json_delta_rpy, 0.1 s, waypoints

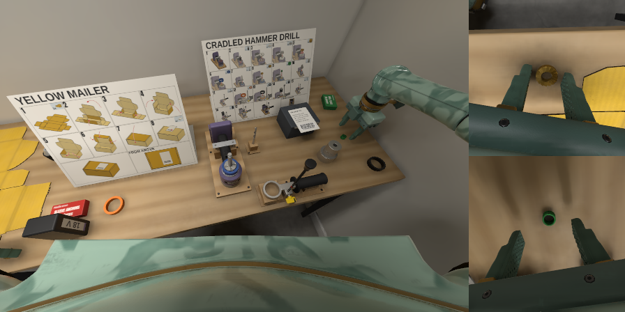R 530 -441 49, 1 0 -100, -98 -22 -1, 60. L 132 635 13, 0 -1 -100, 4 100 -1, 38. Base. Camera 115 -1 556, 51 -1 -86, -1 -100 0

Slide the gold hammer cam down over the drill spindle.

{"right": {"position": {"x": 0.0, "y": -0.6, "z": 0.5}, "rotation": {"roll": -0.2, "pitch": 0.2, "yaw": 0.2}}, "left": {"position": {"x": -0.1, "y": -0.1, "z": -0.5}, "rotation": {"roll": 0.1, "pitch": -0.1, "yaw": 0.1}, "grip": 0.00}, "base": {"forward": 0.3, "left": -0.5, "turn_left": 0.0}}
